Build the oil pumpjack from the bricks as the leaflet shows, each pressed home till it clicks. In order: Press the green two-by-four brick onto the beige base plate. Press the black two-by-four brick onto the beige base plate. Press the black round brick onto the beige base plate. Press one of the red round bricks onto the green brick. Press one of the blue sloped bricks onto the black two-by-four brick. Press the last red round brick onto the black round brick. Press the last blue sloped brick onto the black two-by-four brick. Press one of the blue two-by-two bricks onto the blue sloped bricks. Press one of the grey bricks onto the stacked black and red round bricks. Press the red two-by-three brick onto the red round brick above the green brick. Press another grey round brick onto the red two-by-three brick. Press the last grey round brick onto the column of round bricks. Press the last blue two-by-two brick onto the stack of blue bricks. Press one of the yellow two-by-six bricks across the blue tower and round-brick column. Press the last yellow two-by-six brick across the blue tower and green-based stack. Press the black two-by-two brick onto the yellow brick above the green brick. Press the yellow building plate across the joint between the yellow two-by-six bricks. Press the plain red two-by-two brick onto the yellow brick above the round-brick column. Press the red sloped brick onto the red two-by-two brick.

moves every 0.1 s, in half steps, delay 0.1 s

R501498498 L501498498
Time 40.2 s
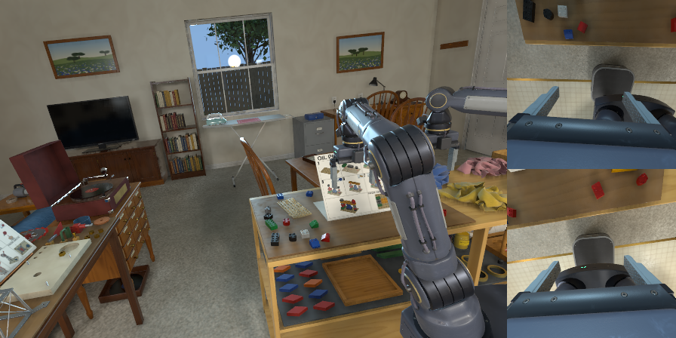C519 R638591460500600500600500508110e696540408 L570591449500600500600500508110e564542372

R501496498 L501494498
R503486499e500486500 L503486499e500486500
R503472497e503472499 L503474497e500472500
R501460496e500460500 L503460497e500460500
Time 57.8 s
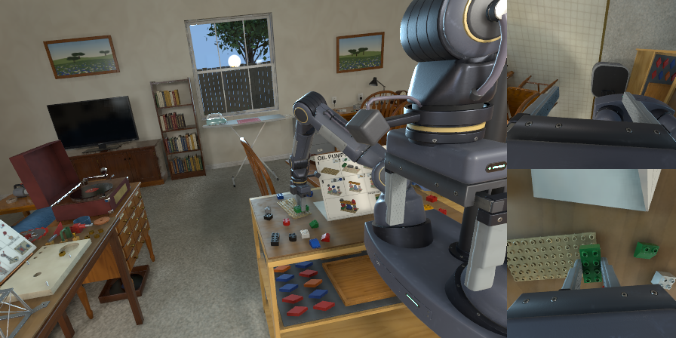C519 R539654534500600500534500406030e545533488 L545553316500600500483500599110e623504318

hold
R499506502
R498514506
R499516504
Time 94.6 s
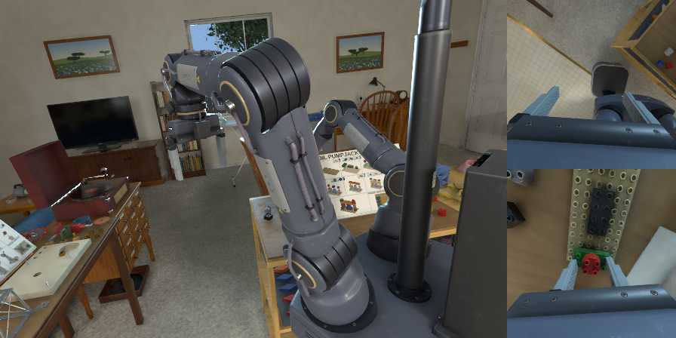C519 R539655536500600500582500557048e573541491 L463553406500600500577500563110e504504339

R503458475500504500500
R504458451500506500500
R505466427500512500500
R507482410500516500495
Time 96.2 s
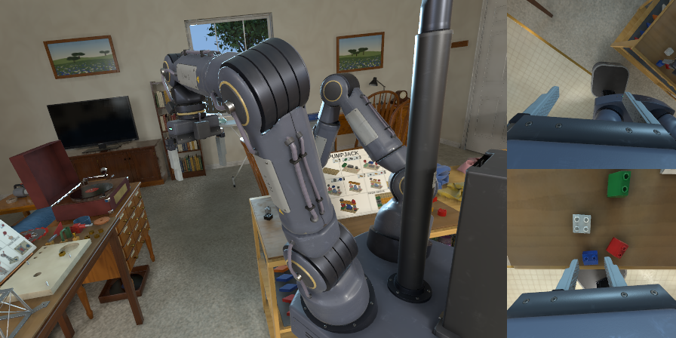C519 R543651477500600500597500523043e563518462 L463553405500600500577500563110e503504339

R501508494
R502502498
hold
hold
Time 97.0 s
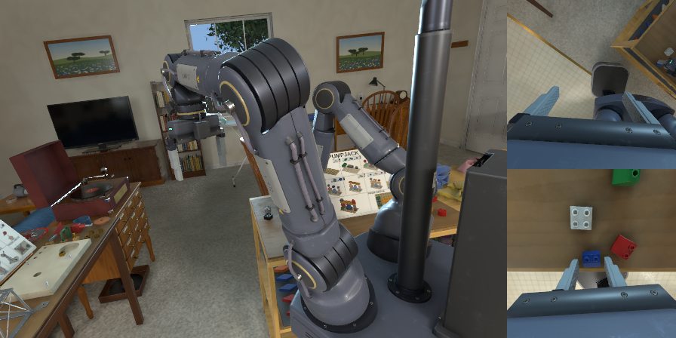C519 R542658475500600500597500523043e558523465 L463553406500600500577500563110e503504339

R502516500500502502460
R502508500500500502460
hold
hold
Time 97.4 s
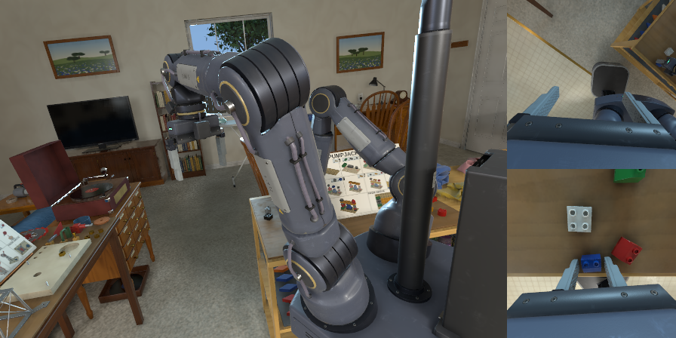C519 R542661475499600500597501522038e556526467 L463553406500600500577500563110e503504339

R502498498500500500469
hold
hold
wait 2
R502486500
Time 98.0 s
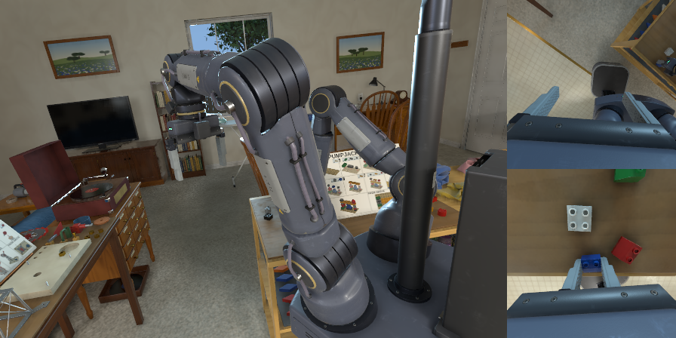C519 R542661475500600500597500522030e556526467 L463553406500600500577500563110e503504339

R500470502
R498450518
R497442539
R495448567500498500500
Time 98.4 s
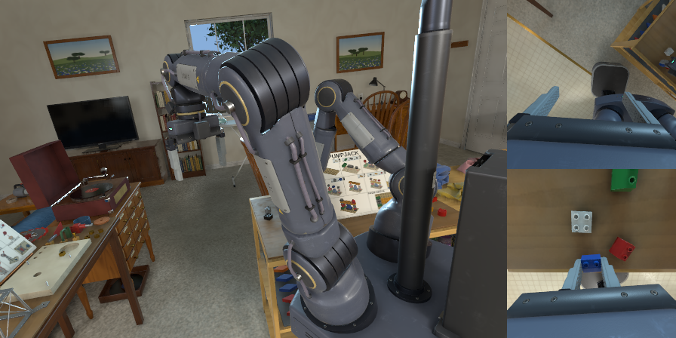C519 R542654478499600500597501523030e560522465 L463553405500600500577500563110e503504339

R493466590500496500500
R491478600500494500500
R491482602500494500500
R489482602502494500500
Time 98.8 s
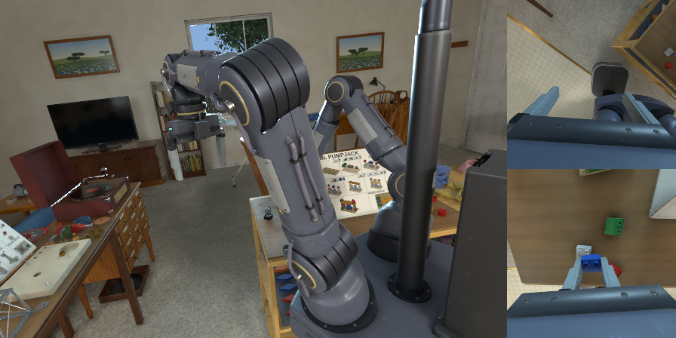C519 R540647497499600500597501526030e569520470 L463553406500600500577500563110e503504339

R489484602502494500500
R489486604500494500500
R491490602500496500500
R491492600502496502500
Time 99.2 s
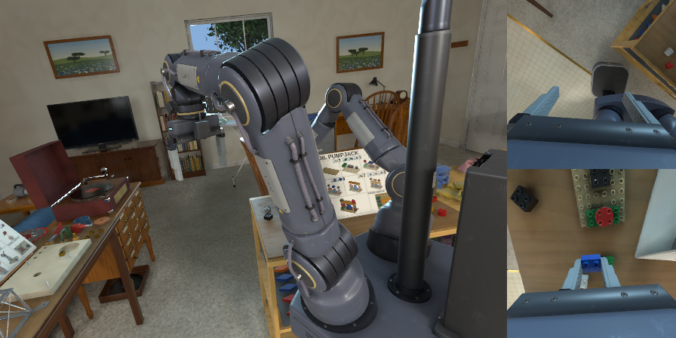C519 R537644519500600499595500530030e571526479 L463553406500600500577500563110e503504339

R489494602502494502500
R490498598
R490502592500496500500
R492510576
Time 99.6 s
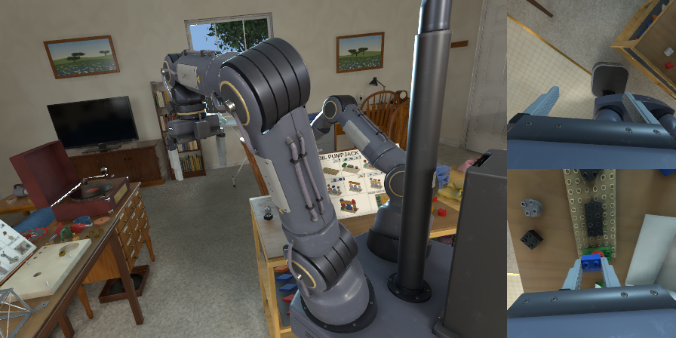C519 R535643540500600500594501533030e571536488 L463553406500600500577500563110e504504339

R495516553
R498516531
R500514514
hold
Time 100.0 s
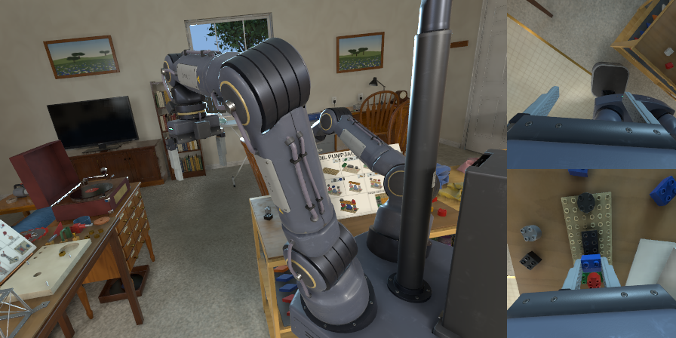C519 R534647551500600499594501534030e569547494 L463553406500600500577500563110e504504339

R500502500
hold
hold
R502514498
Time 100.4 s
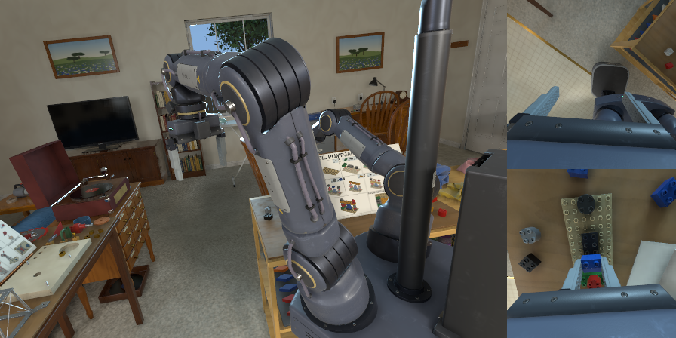C519 R533647551500600500594501534030e569548494 L463553406500600500577500563110e504504339

R502530498500498500500
R500530498
R500518500
R500510498
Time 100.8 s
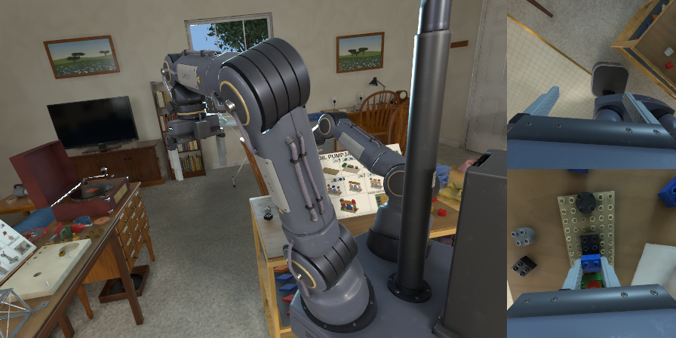C519 R533653551500600500594501534030e568551495 L463553406500600500577500563110e504504339

R502508500
R502508500
R502510500
R502516498
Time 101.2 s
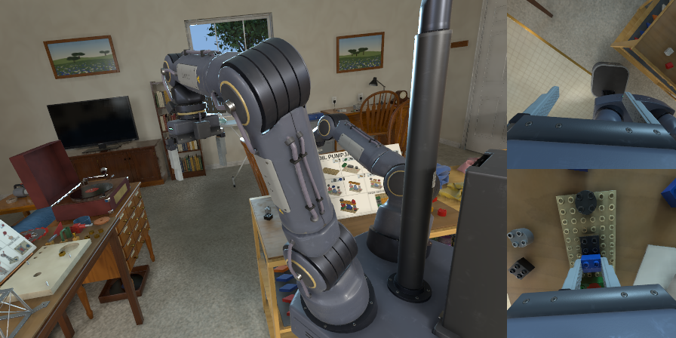C519 R533654551500600500594501534030e568552496 L463553406500600500577500563110e504504339

R502520498
R502516498
hold
hold
R502508498500500500518
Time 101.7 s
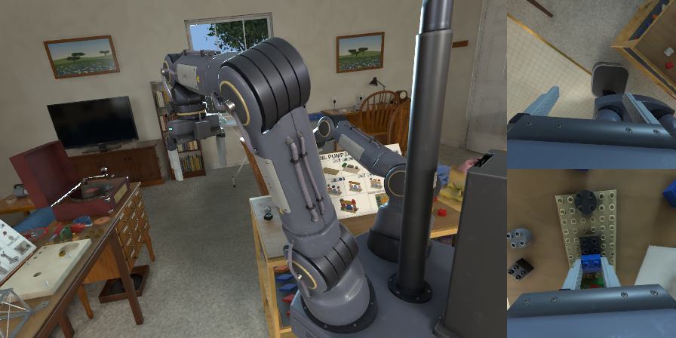C519 R533655551499600500594501534030e568553496 L463553405500600500577500563110e503504339

R502502500
R502500500
R502498500
hold
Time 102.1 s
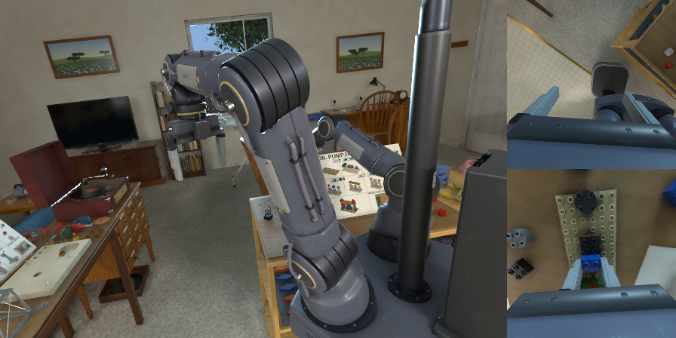C519 R533655551500600500594501535033e568553496 L463553406500600500577500564110e503504339

hold
hold
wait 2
R502484498
R503470494
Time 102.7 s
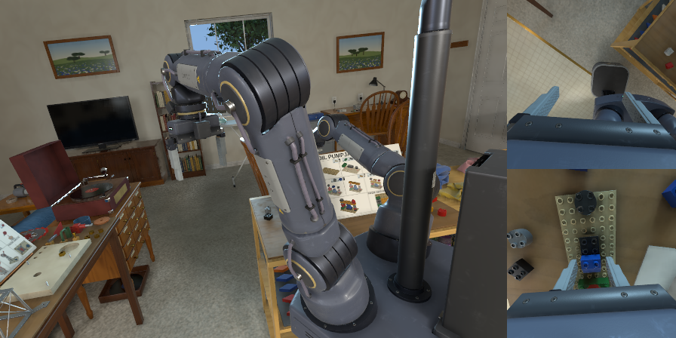C519 R533655551500600500594501534048e568553496 L463553406500600500577500563110e504504339

R506458471
R513454442
R522454419
R530460405
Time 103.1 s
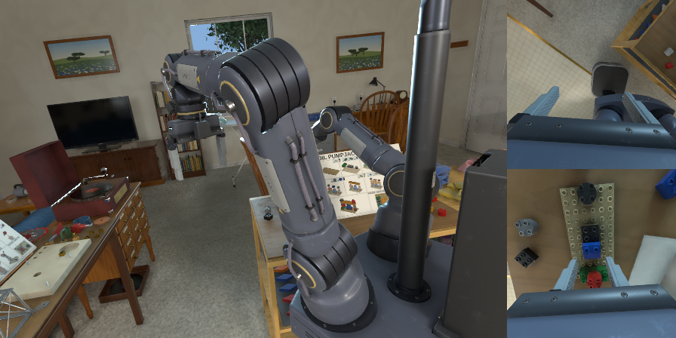C519 R535648546499600500594501535048e570543492 L463553406500600500577500563110e504504339

R542468404
R555474408
R568480419
R581486427
